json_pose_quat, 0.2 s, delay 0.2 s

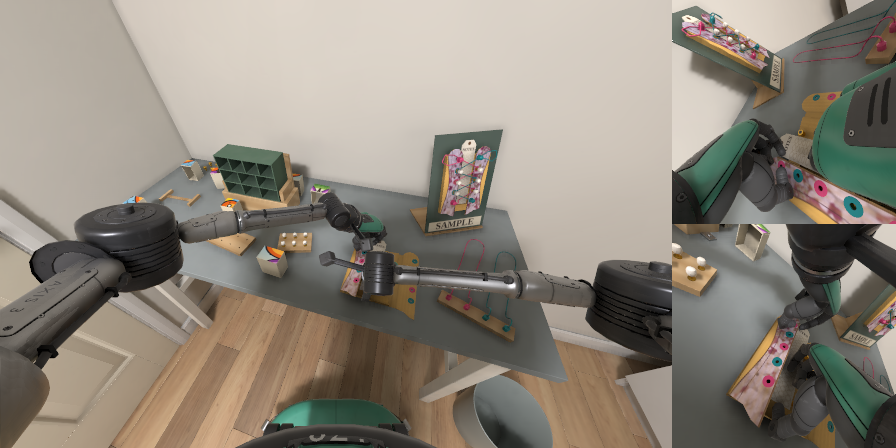R 414 -86 3, -6 3 -100, 95 -32 -7, 32, tips 15 14 108, 16 78 108, 6 43 74, -10 40 66, -21 39 59. L 530 -97 16, 5 -3 -100, -51 86 -5, 8, tips 13 -30 102, 19 -62 109, 6 -44 66, -10 -41 58, -22 -41 53. Base. Head 0 41. Camera 117 0 538, 69 0 -72, 0 -100 0
{"right": {"position": [0.414, -0.086, 0.003], "rotation": [0.031, -0.811, -0.584, 0.017], "gripper": 0.032, "thumb": [0.015, 0.014, 0.108], "index": [0.016, 0.078, 0.108], "middle": [0.006, 0.043, 0.074], "ring": [-0.010, 0.040, 0.066], "little": [-0.021, 0.039, 0.059]}, "left": {"position": [0.530, -0.097, 0.016], "rotation": [0.019, -0.264, 0.964, -0.018], "gripper": 0.008, "thumb": [0.013, -0.030, 0.102], "index": [0.019, -0.062, 0.109], "middle": [0.006, -0.044, 0.066], "ring": [-0.010, -0.041, 0.058], "little": [-0.022, -0.041, 0.053]}, "base": [0.000, 0.000, 0.000], "head": [0.000, 0.720]}

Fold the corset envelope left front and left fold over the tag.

{"right": {"position": [0.409, -0.086, -0.015], "rotation": [0.041, -0.808, -0.587, 0.033], "gripper": 0.038, "thumb": [0.015, 0.013, 0.109], "index": [0.016, 0.087, 0.115], "little": [-0.022, 0.039, 0.059]}, "left": {"position": [0.534, -0.098, 0.015], "rotation": [0.018, -0.264, 0.964, -0.018], "gripper": 0.030, "thumb": [0.017, -0.012, 0.107], "index": [0.017, -0.070, 0.107], "middle": [0.006, -0.044, 0.073], "ring": [-0.010, -0.041, 0.064], "little": [-0.022, -0.040, 0.057]}, "base": [0.000, 0.000, 0.001]}
